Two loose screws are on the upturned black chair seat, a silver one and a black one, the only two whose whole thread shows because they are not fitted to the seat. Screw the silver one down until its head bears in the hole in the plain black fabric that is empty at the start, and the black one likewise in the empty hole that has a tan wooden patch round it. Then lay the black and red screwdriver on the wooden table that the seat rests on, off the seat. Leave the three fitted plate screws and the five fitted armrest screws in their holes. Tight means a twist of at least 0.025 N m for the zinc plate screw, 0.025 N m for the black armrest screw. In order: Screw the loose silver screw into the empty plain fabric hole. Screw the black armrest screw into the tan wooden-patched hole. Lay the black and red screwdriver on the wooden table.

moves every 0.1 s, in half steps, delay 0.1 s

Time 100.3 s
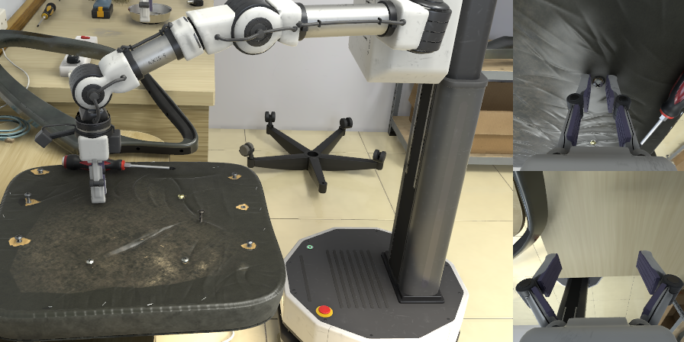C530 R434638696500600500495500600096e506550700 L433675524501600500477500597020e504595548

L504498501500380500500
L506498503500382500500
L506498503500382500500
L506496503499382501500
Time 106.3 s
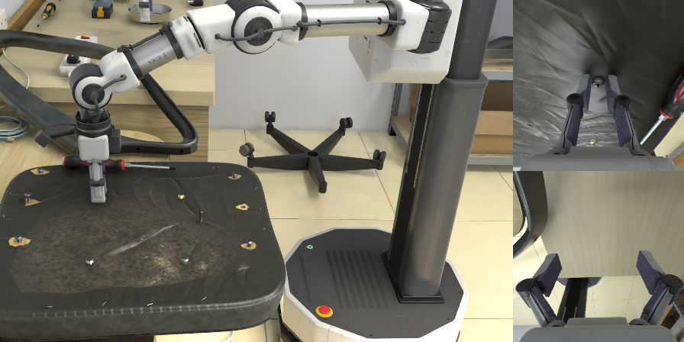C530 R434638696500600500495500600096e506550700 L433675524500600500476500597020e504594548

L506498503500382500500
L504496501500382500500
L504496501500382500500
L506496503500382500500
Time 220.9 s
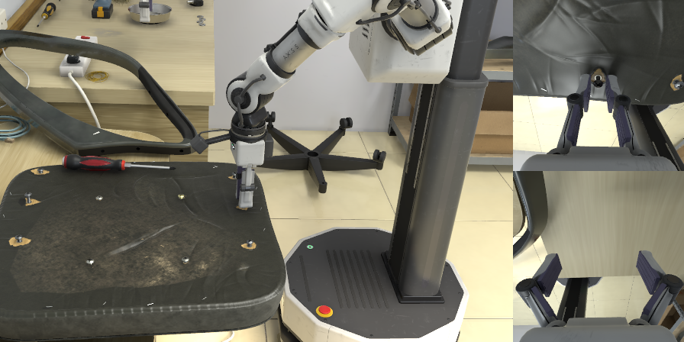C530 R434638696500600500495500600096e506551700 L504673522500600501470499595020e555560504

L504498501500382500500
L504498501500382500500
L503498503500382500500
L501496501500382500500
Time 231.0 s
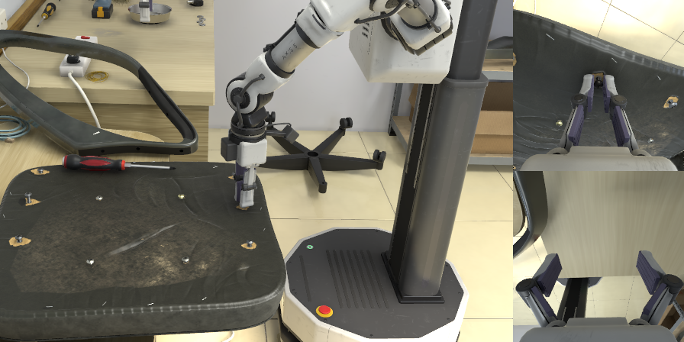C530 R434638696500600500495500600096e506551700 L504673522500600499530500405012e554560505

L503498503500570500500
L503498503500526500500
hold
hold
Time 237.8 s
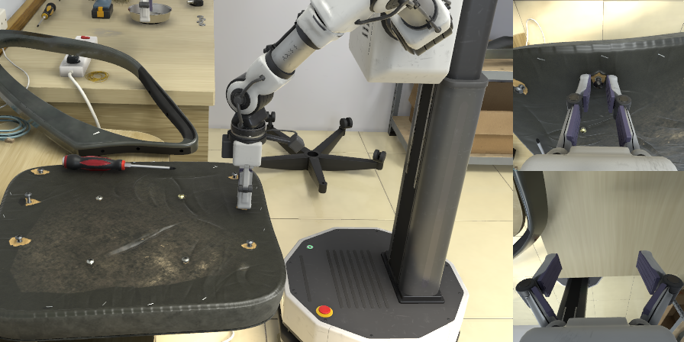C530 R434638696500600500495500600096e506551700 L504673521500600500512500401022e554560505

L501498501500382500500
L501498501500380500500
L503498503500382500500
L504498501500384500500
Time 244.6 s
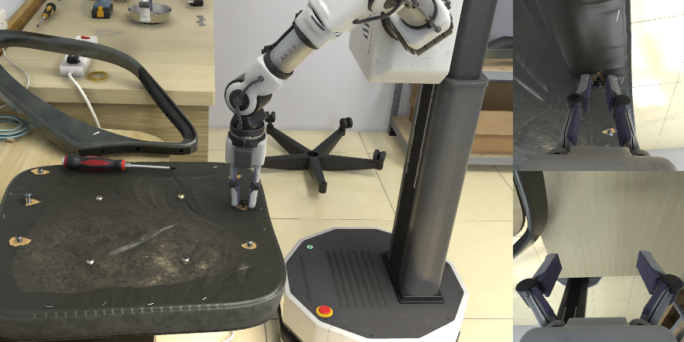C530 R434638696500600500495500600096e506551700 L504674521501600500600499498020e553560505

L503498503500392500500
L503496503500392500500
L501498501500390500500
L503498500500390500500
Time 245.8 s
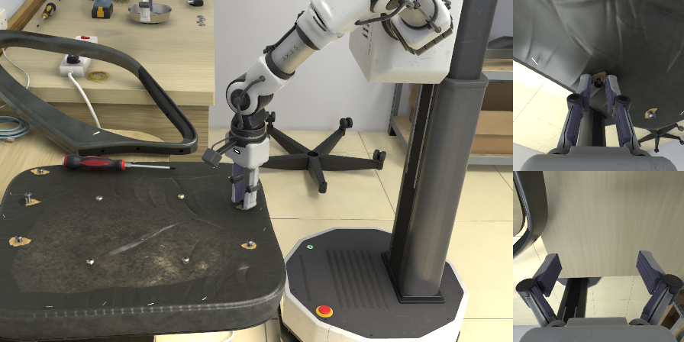C530 R434638696500600500495500600096e506551700 L504674521500600500423500564020e554560505

L503498503500390500500
L503498503500392500500
L503496500500390500500
L503498500500392500500
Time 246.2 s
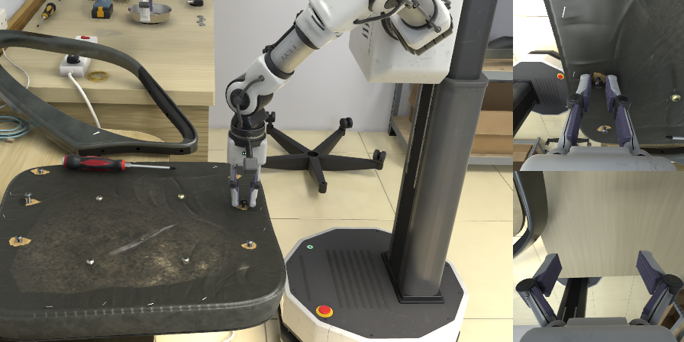C530 R434638696500600500495500600096e506551700 L504674522500600500401500487020e553560505

L503498503499398501500
L503498503499436501500
hold
L503496500500496500500
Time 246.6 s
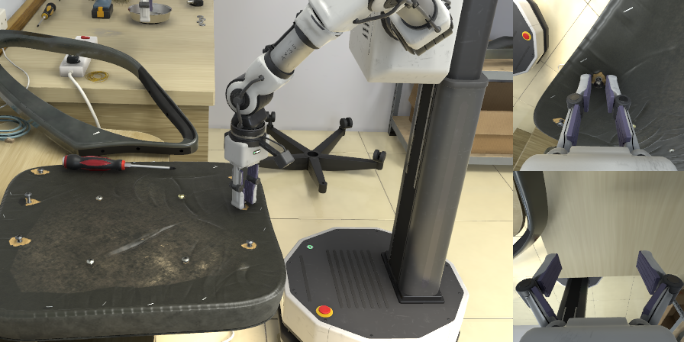C530 R434638696500600500495500600096e506551700 L504674522500600499431500428020e553560505

hold
L503498503
L503498503500510500488
L503498503500550500500
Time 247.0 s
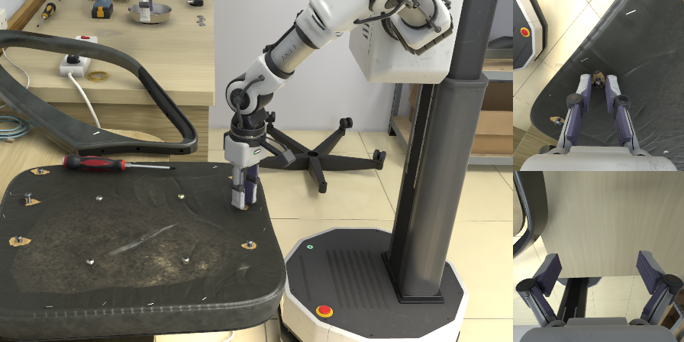C530 R434638696500600500495500600096e506551700 L504674521500600500432500426020e553560505

L501498501500592500500
L503498503500614500500
L503498503500618500500
L503498503500618500496
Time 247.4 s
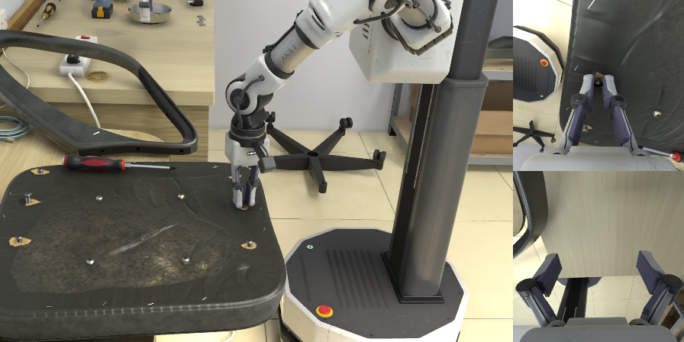C530 R434638696500600500495500600096e506551700 L504674521500600500403500475012e553560505

L503500503500618500500
L503498503500618500500
L503498503500616500500
L503498503500618500500
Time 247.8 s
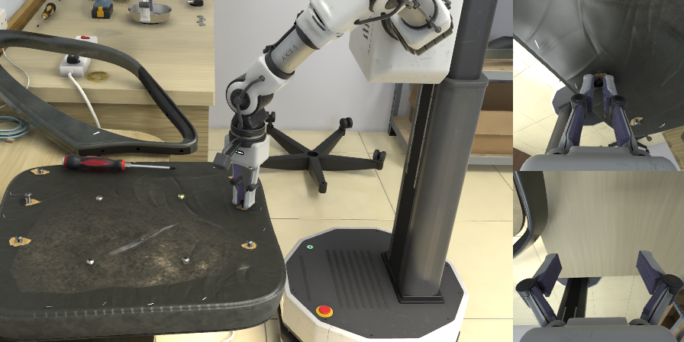C530 R434638696500600500495500600096e506551700 L504674521500600500420500560012e554560505

L504498501500618500500
L504500501500620500500
L503500503500618500500
L503500503499618499500
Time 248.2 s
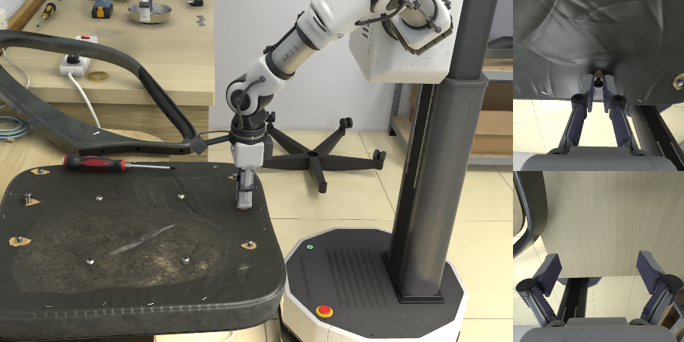C530 R434638696500600500495500600096e506551700 L504674522500600501495499600012e554560504

L503500503499620499500
L503500503500620500500
L503498503500618500500
L504498501500618500500
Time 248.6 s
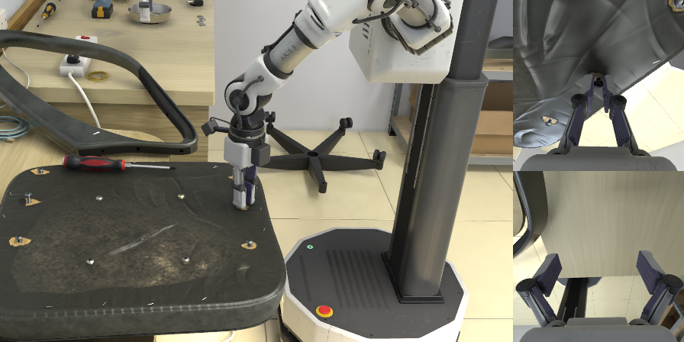C530 R434638696500600500495500600096e506551700 L504674521501600500574499567012e553560505

L504498501500618500500
L503498503500618500500
L503498503500618500500
L503498503500618500500
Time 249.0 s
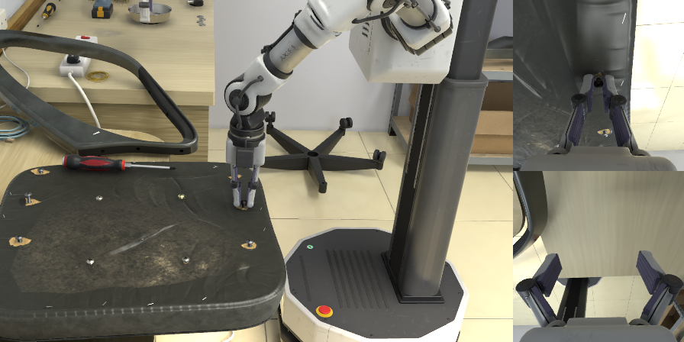C530 R434638696500600500495500600096e506551700 L504674521501600500599499485012e553560505

L504498501500620500500
L504498501500620500500
L504498501500618500500
L504498501500618500500
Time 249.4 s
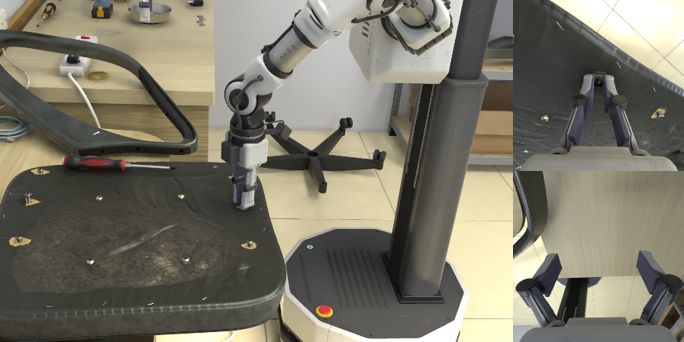C530 R433638696500600500495500600096e506551700 L504674522501600499551499414012e553560505

L504498501500610500500
L504498501500570500500
L504498501500524500500
hold
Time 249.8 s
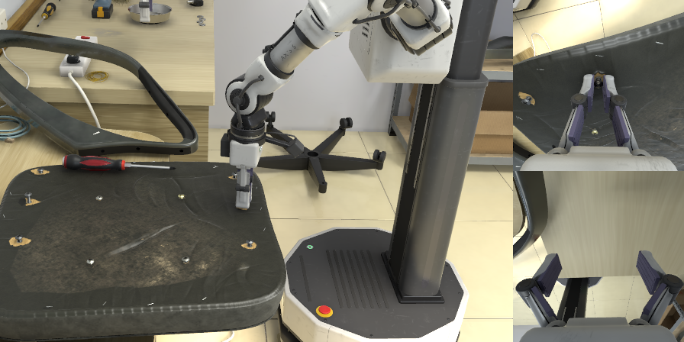C530 R434638696500600500495500600096e506551700 L504674522500600499480499402012e553560505

hold
L504498501500450500510
L503498503500402500508
L501498501500382500500
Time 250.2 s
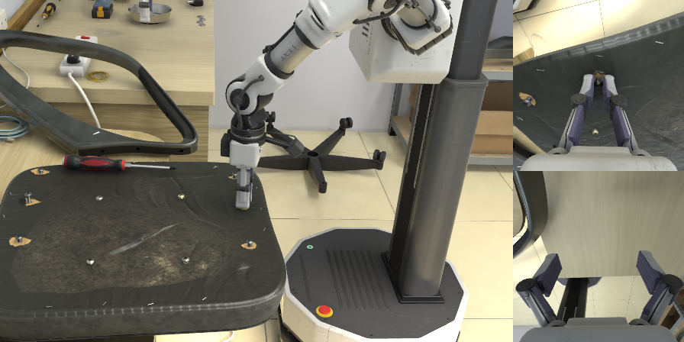C530 R434638696500600500495500600096e506551700 L504674522500600499491499400017e553560505

L501498501500380500500
L503498503500382500500
L503498503500382500500
L503498500500382500500
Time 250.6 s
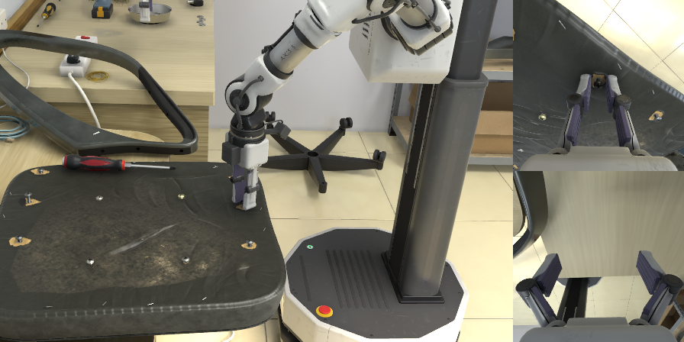C530 R434638696500600500495500600096e506551700 L504674522501600500572499430020e553560505

L503498500500384500500
L503496503500382500500
L503496503500382500500
L503498503500382500500
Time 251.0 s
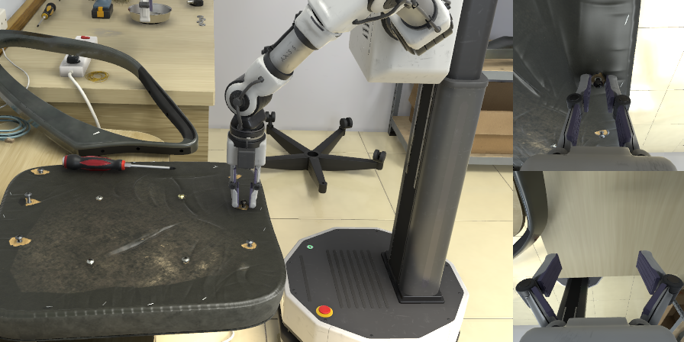C530 R434638696500600500495500600096e506551700 L504674522501600501599499511020e553560505

L503498503500382500500
L504498501500382500500
L503498500500382500500
L501498501500382500500
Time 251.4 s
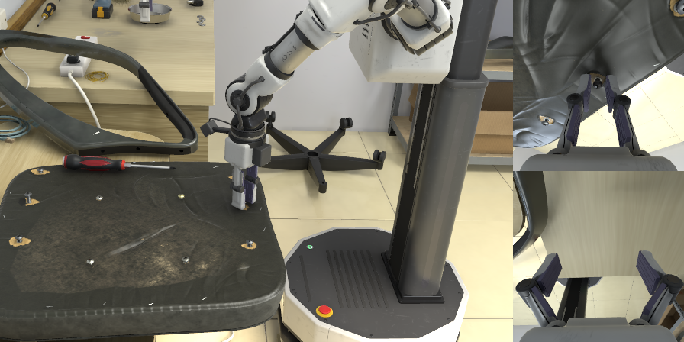C530 R434638696500600500495500600096e506551700 L504674522500600501554499584020e554560505

L503498503500382500500
L503498503500384500500
L503498500500384500500
L503498500500382500500
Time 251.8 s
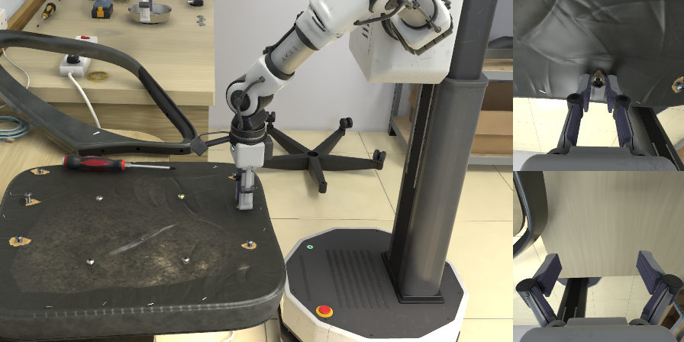C530 R434638696500600500495500600096e506551700 L504674522500600500470499595020e554560505

L503498503500382500500
L503496503500382500500
L503496503500382500500
L503498503501382501500
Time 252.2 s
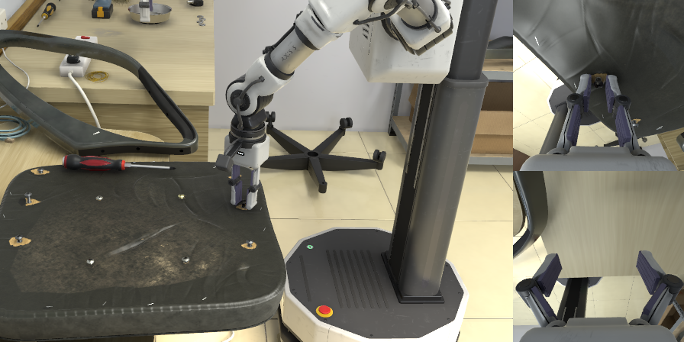C530 R434638696500600500495500600096e506551700 L504674522500600500407500537020e553560505

L503498500500382500500
L503498500500382500500
L503498503499390501500
L503498503499432501500
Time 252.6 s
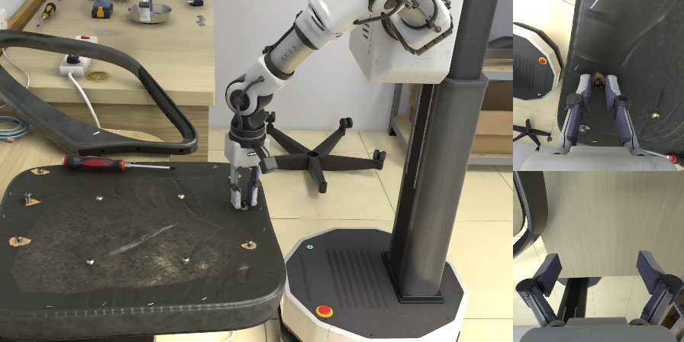C530 R434638696500600500495500600096e506551700 L504674521500600500413500452020e553560505

L501496501500476500500
hold
hold
L504498501500550500488
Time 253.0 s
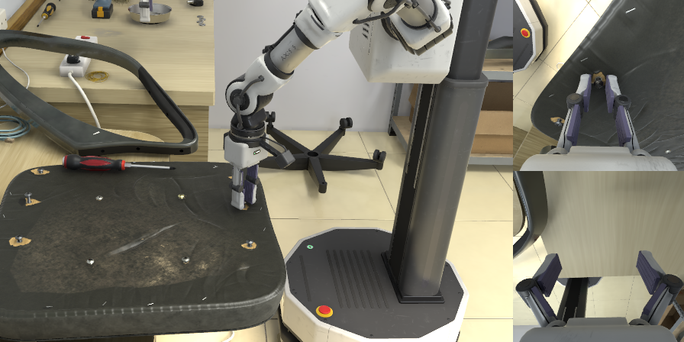C530 R434638696500600500495500600096e506551700 L504674522500600500431500427020e553560505

L504498501500598500500
L503498503500618500500
L503498503500618500500
L503498503500616500500
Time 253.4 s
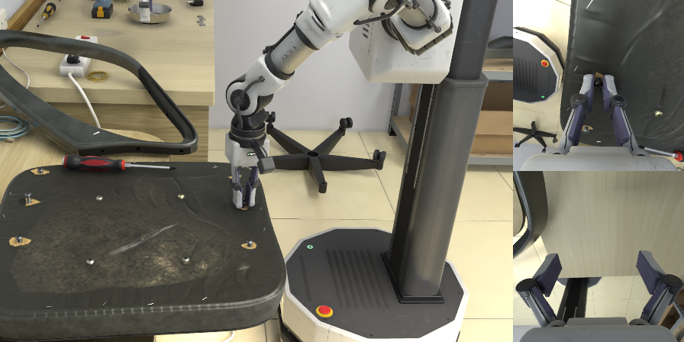C530 R434638696500600500495500600096e506551700 L504674521500600500403500477012e553560505

L503498503500618500496
L503498503500618500500
L503498503500618500500
L503498503500616500500
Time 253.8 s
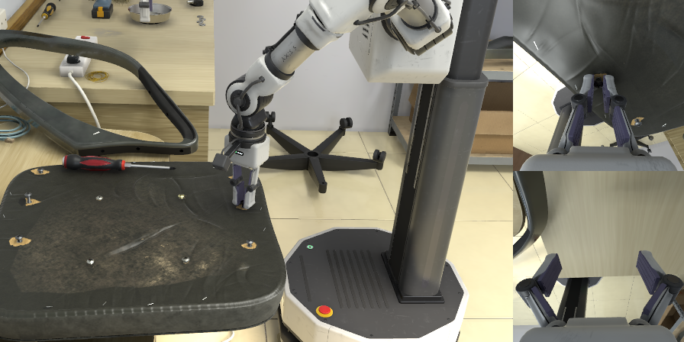C530 R434638696500600500495500600096e506551700 L504674522500600500421500561012e553560505

L503498503500616500500
L503498503500618500500
L503498503500618500500
L503498503500620500500
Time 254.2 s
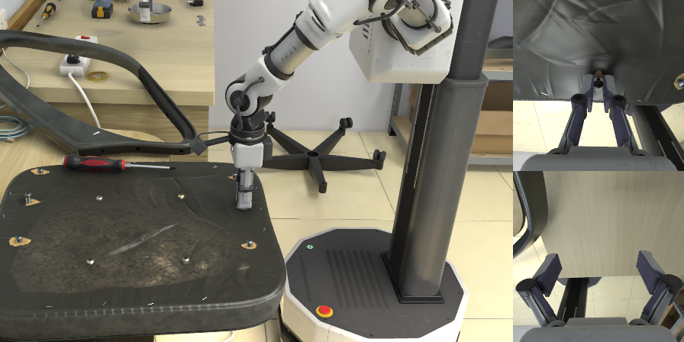C530 R434638696500600500495500600096e506551700 L504674522500600501496499600012e553560505

L503498503499618501500
L503498503499618501500
L503498503500620500500
L503498503500618500500
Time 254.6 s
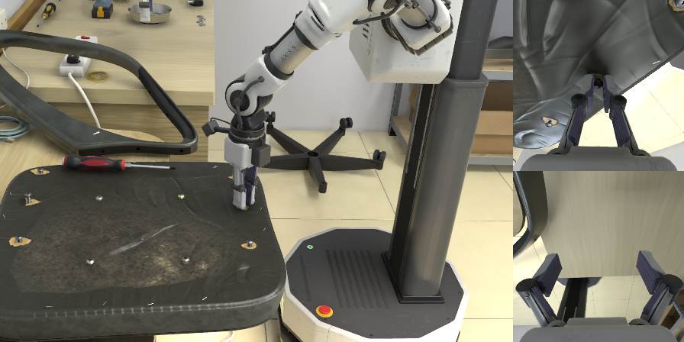C530 R434638696500600500495500600096e506551700 L504674522500600500575500566012e553560505

L503498503500618500500
L503498503500618500500
L503498503500618500500
L503498503500618500500
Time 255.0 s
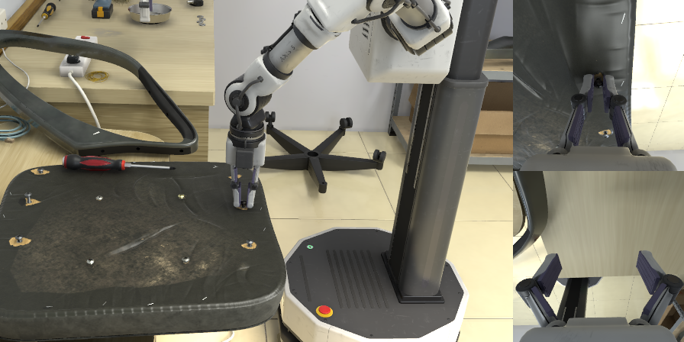C530 R434638696500600500495500600096e506551700 L504674522501600500599499483012e553560505

L504498501500616500500
L504498501500618500500
L503498503500618500500
L503498503500618500500
